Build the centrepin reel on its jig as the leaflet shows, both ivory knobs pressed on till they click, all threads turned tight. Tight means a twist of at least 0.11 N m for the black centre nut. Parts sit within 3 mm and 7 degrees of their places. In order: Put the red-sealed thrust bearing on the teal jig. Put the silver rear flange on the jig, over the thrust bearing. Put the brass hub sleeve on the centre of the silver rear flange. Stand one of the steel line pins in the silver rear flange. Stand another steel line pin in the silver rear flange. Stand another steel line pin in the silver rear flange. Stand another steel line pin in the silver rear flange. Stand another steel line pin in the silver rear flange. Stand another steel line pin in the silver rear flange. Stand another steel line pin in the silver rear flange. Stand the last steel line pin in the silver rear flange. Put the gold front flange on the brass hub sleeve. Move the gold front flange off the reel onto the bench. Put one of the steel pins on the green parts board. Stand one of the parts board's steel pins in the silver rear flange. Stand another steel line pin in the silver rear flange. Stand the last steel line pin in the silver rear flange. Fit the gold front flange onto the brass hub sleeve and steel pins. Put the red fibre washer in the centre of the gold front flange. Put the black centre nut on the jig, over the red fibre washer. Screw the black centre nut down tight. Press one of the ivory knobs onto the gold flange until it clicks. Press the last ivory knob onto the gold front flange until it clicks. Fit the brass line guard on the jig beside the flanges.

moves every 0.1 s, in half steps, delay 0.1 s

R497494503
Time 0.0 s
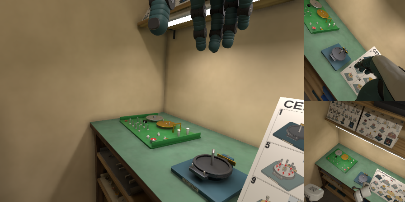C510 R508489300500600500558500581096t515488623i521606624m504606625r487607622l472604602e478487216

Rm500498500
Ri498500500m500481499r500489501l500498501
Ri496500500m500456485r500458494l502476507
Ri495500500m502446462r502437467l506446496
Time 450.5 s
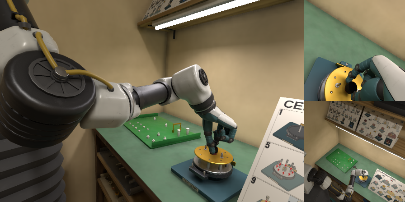C510 R547554370500600500595500531003t503534625i527559626m507545570r490542562l479541555e464509306

Rt510507498i494493497
Rt510507497i494492496
Rt510508497i494491496
Rt509509497
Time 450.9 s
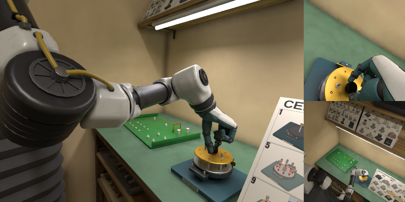C510 R547555370500600500595500531008t509531625i521563626m507545570r490542562l479541555e464509306

R497496501t508510497i497489497
Rt503500500i497499500
Rt502498500i499501500
Rt501496499i500503499
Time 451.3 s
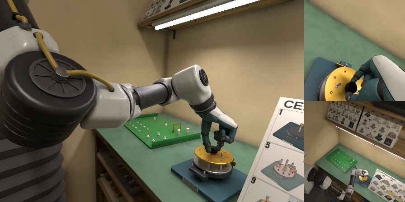C510 R547555370500600500595500531011t515529625i515565626m507545570r490542562l479541555e464509306

Rt499497499i502502499
Rt493499500i507500500
Rt487503500i511496500
Rt486506500i512493500
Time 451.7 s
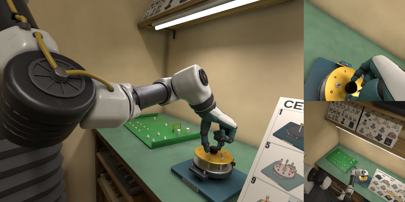C510 R547555370500600500595500531015t511526624i521567625m507545570r490542562l479541555e464509306

Rt492507500i508493499
Rt500508500i501492499
Rt506510499i495491498
Rt508510499i494490498
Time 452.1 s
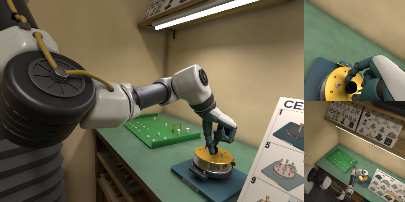C510 R547554370500600500595500531002t501534624i530558625m507545570r490542562l479541555e464509306

Rt509506500i495492498
hold
Rt509506499i495493497
Rt510506498i494493496
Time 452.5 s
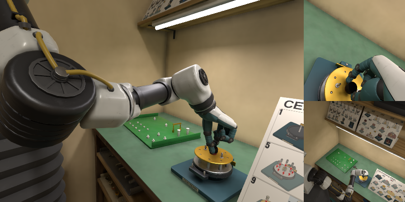C510 R547554370500600500595500531003t504534625i527559626m507545570r490542562l479541555e465509306

Rt510507498i493492497
Rt511507498i494492497
Rt510509498i495491497
Rt509510497i496490496
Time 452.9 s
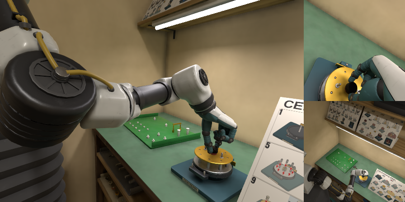C510 R547554370500600500595500532009t510530625i520563626m507545570r490542562l479541555e464509306

hold
Rt502499499i498499499
Rt500496500i499502500
Rt499496500i500502500
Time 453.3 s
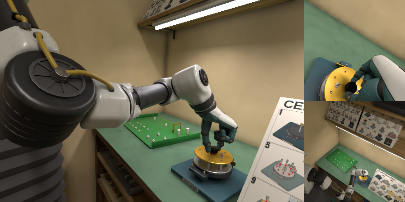C510 R547555370500600500595500531012t516528625i515565625m507545570r490542562l479541555e464509306

Rt495498500i505501500
Rt489501500i510498500
Rt487505500i513494500
Rt489507499i510493499
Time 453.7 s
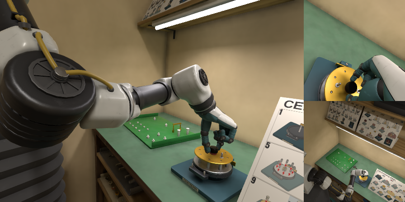C510 R547555370500600500595500531014t507526625i523566626m507545570r490542562l479541555e464509306

Rt496508500i503493499
Rt503509499i497492498
Rt508510499i494490498
Rt509506500
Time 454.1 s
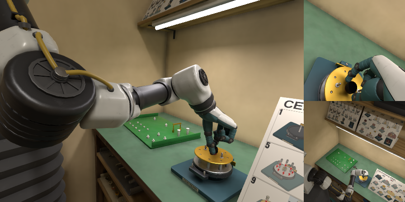C510 R547555370500600500595500531001t501535624i529558625m507545570r490542562l479541555e464509306

Ri496492498
Rt509506499i495493497
Rt510506499
Rt510506498i494493496
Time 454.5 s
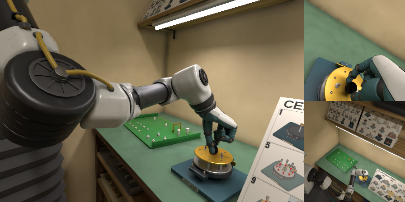C510 R547554370500600500595500531004t504533625i526560626m507545570r490542562l479541555e464509306

Rt511507497i494492496
Rt511508497i494491496
Ri495490497
Rt508510497i497489497
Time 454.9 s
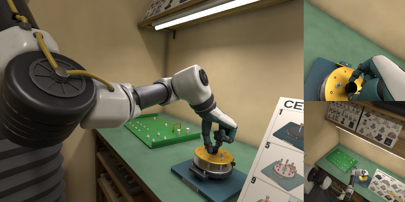C510 R547555370500600500595500531009t511530624i519563625m507545570r490542562l479541555e464509306

Rt503500500i497499500
Rt501497500i499501500
Rt500496500i500502499
Rt498497500i503501499
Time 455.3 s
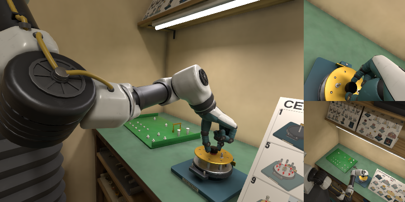C510 R547554370500600500595500531013t515528625i515566626m507545570r490542562l479541555e464509306

Rt492500500i508499500
Rt487504500i512496500
Rt487507500i512493500
Rt493507499i506493499
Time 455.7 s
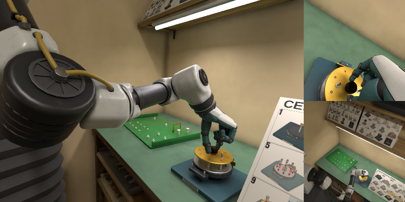C510 R547555370500600500595500531012t504528625i526564625m507545570r490542562l479541555e464509306

Rt501508500i499492499
Rt507510499i495490498
Rt508510499i494490497
Rt509506499i495492497
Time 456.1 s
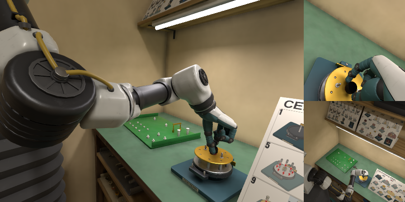C510 R547554370500600500595500531001t502535625i528558625m507545570r490542562l479541555e464509306

hold
Rt510505499i495493497
Rt510506499i494492497
Rt511507498i494492497
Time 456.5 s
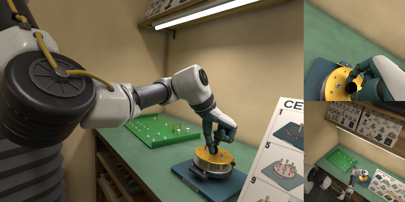C510 R547554370500600500595500531005t505533625i525560626m507545570r490542562l479541555e464509306

R497498501t510508497i494491496
Rt510509497i495490496
Ri496490496
Rt507511497i498489497
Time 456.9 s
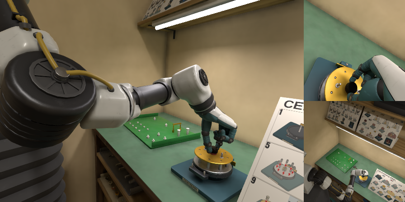C510 R547555370500600500595500531010t513529625i518564626m507545570r490542562l479541555e464509306

Rt502499500i499500500
Rt500496500i500503500
Rt498496499i501502499
Rt494498499i506500499
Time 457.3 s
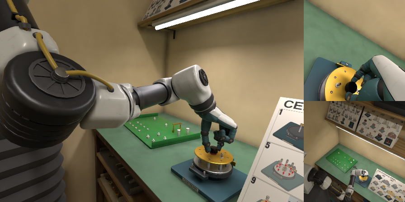C510 R547555370500600500595500531014t515527625i516567626m507545570r490542562l479541555e464509306

Rt489502500i511497500
Rt487506500i513494500
Rt491507500i509493500
Rt498508500i502492499
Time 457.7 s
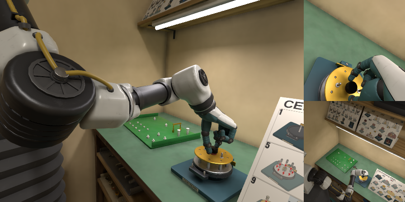C510 R547555370500600500595500531009t502529624i529563625m507545570r490542562l479541555e464509306

Rt505509500i496491498
Rt508510499i494490497
Rt509506500i495492498
Ri495493498
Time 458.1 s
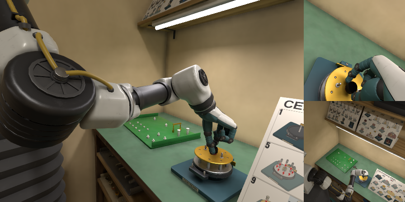C510 R547555370500600500595500531001t502535624i528558625m507545570r490542562l479541555e464509306

Rt509506499i495493497
Rt509506498i494493497
Rt510507498i494492497
Rt511507498i494492497
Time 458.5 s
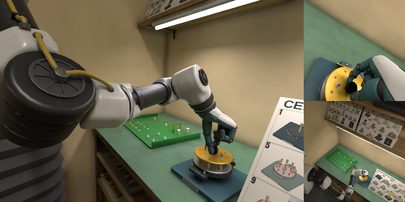C510 R547555370500600500595500532006t506532625i524561626m507545570r490542562l479541555e464509306

Rt510508497i494491496
Rt509510497
Rt507510497i497489497
Rt502500500i498499500
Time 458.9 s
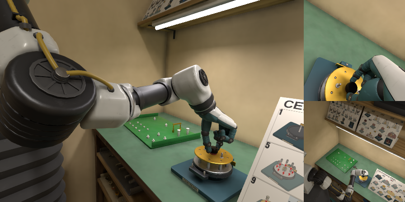C510 R547555370500600500595500531010t514529625i517564625m507545570r490542562l479541555e464509306

Rt500497500i499502500
Rt499496499i500502499
Rt496497499i504501499
Rt490500500i509498500
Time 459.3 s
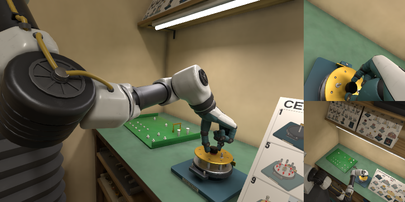C510 R547555370500600500595500531015t515526624i515567625m507545570r490542562l479541555e464509306

Rt487504500i513495500
Rt488507500i511493500
Rt495508500i505493499
Rt502509500i498492499
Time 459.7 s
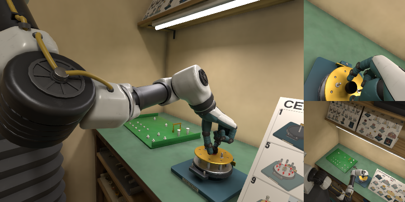C510 R547555370500600500595500531008t500530624i530561625m507545570r490542562l479541555e464509306

Rt508510499i495490497
Rt509507500i494491498
Ri495492498
Rt509506499i495493497
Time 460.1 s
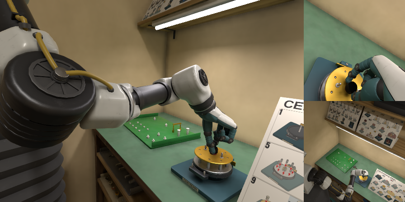C510 R547555370500600500595500531002t503534625i528558626m507545570r490542562l479541555e464509306

Ri495493497
Rt510506498i494493497
Rt510507498i494492497
Rt510508497i494491496
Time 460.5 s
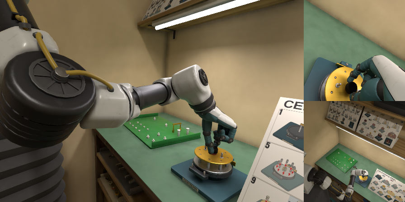C510 R547555370500600500595500532007t507531625i523562626m507545570r490542562l479541555e464509306

Rt509509497i495490496
Rt508510497
Rt504500500i498499500
Rt501498500i499501500
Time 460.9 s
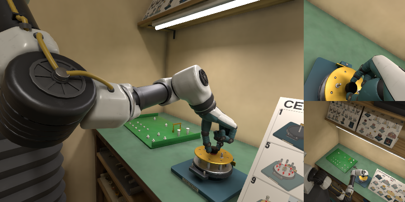C510 R547555370500600500595500531010t514529625i516564626m507545570r490542562l479541555e464509306

Rt501496499i500503499
Rt499497499i502502499
Rt493499500i507500500
Rt487503500i511496500
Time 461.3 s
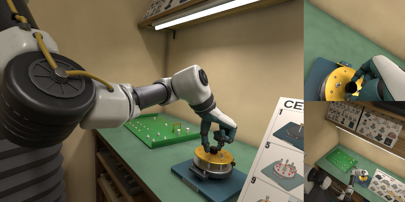C510 R547555370500600500595500531015t514526624i517567625m507545570r490542562l479541555e464509306

Rt486506500i512493500
Rt492507500i508493500
Rt500508500i501492499
Rt506510500i495490498
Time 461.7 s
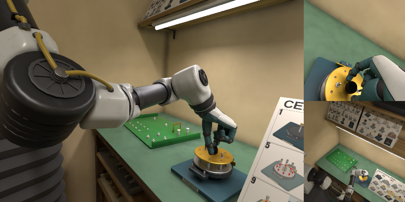C510 R547555370500600500595500531006t500532624i530560625m507545570r490542562l479541555e464509306

Rt508510499i494490497
Rt509506500i495492498
Rt509506499i495493497
Rt510506499i495493497
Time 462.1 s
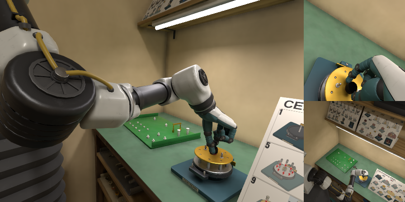C510 R547555370500600500595500531002t503534625i528559626m507545570r490542562l479541555e464509306

Rt510506498i495492496
Rt510507498i494492497
Rt510508497i494491496
Rt510509497i494491496
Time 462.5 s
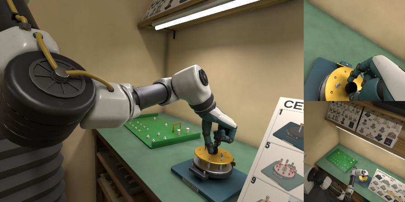C510 R547555370500600500595500532008t508531625i523562626m507545570r490542562l479541555e464509306

Ri496490496
Rt507510497
Rt502499500i498499500
Rt501496500i499502500
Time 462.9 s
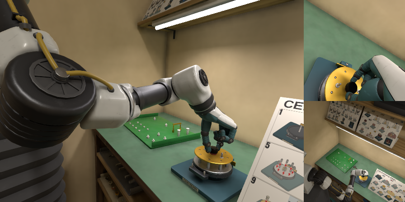C510 R547555370500600500595500531010t515529625i516564625m507545570r490542562l479541555e464509306

Rt499496500i500502500
Rt495498499i504501499
Rt489501500i510498500
Rt487505500i513495500
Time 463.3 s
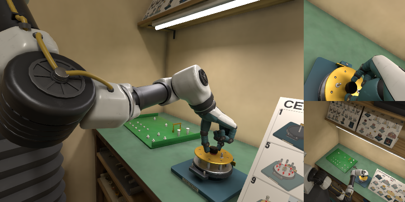C510 R547555370500600500595500531015t512526624i519567625m507545570r490542562l479541555e464509306

R499498502t489507500i511493500
Rt496508500i503492499
Rt504509499i497491498
Rt508510499i494490497
